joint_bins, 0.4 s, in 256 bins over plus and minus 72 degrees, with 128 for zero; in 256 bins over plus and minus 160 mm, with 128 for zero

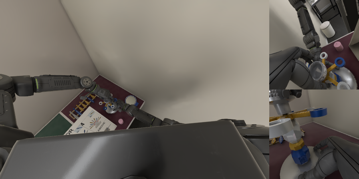R joints 10 0 -54 56 13 -3 59, 389 149 26, -5 77 -64, 100 7 0, 48, tips 18 -1 105, 16 81 106, 6 38 53, -8 36 47, -18 35 43. L joints 81 49 -125 99 125 -36 -88, 387 175 169, 0 2 -100, 29 96 2, 56, tips 13 -5 105, 20 -73 106, 5 -74 106, -8 -34 56, -17 -32 50. Torso joints 910. Base. Head -5 61. Camera 117 -5 782, 48 -4 -87, -9 -100 0

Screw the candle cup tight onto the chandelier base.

128 128 128 128 128 128 128 105 128 128 128 128 128 128 128 128 128 128 128 128 128 128 128 126 132 130 133 112 136 152 177 128 128 128 128 128 128 128 128 128 128 128 128 128 128 128 128 128 128 128 128 128
